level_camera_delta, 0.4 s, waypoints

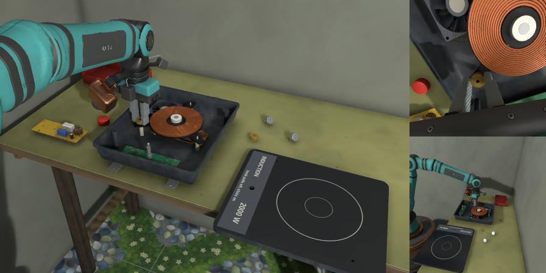R -164 583 868, 0 100 1, 85 0 -53, 22. Base. Camera 639, 1 59 80, 100 -1 0

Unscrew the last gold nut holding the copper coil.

R501500499499491500478 B500500500
